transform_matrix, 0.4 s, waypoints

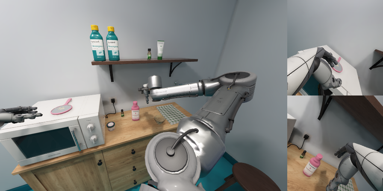R 376 -712 1106, 19 -24 -95, 59 -74 31, 99, tips 9 -7 134, 26 108 136, 7 108 136, -11 43 71. L 702 -212 1173, -8 -94 -33, -100 9 0, 48, tips 13 -19 134, 25 -83 135, 7 -83 135, -11 -44 71. Camera 94 -87 1425, 39 -83 -41, -91 -43 0
right matrix: 0.782 0.592 0.193 0.376 0.623 -0.744 -0.240 -0.712 0.002 0.308 -0.951 1.106; gripper: 0.099; thumb: 0.009 -0.007 0.134; index: 0.026 0.108 0.136; middle: 0.007 0.108 0.136; ring: -0.011 0.043 0.071
left matrix: -0.026 -0.996 -0.083 0.702 -0.333 0.087 -0.939 -0.212 0.942 0.003 -0.334 1.173; gripper: 0.048; thumb: 0.013 -0.019 0.134; index: 0.025 -0.083 0.135; middle: 0.007 -0.083 0.135; ring: -0.011 -0.044 0.071

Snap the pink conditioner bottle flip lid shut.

right matrix: 0.782 0.592 0.193 0.377 0.623 -0.744 -0.240 -0.713 0.002 0.308 -0.951 1.105; gripper: 0.098; thumb: 0.009 -0.006 0.134; ring: -0.011 0.044 0.071
left matrix: -0.026 -0.996 -0.082 0.702 -0.333 0.086 -0.939 -0.212 0.942 0.003 -0.334 1.172; thumb: 0.014 -0.019 0.134
